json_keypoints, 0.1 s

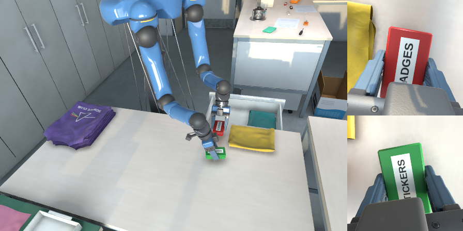R 573 -337 849, 30 22 -93, 58 -82 0, 57. L 502 -176 859, 13 -35 -93, -94 -35 0, 58. Base. Camera 940 -1015 1713, -52 58 -63, 78 62 -8
{"right": {"points": [536.4, -363.2, 960.6, 550.6, -305.9, 849.2, 594.9, -368.6, 849.1]}, "left": {"points": [485.9, -134.6, 970.5, 465.0, -190.1, 859.1, 538.5, -162.8, 859.3]}, "base": [0.0, 0.0, 0.000]}

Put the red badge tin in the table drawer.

{"right": {"points": [535.8, -361.4, 968.9, 552.4, -306.4, 857.7, 593.4, -364.3, 857.8]}, "left": {"points": [487.4, -119.6, 977.2, 468.9, -174.1, 865.8, 537.1, -148.9, 865.9]}, "base": [0.1, 0.0, 0.000]}
